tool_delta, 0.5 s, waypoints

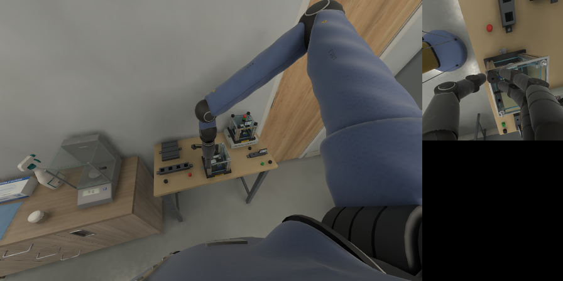R -14 690 456, 0 100 7, 4 -7 100, 25, tips 0 -25 176, 15 23 178, -15 23 178. Base. Head -14 48. Camera 858, 0 75 67, 100 0 0

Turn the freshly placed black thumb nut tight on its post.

R500498504500500504480t500514497i500487498m500490498 E500500
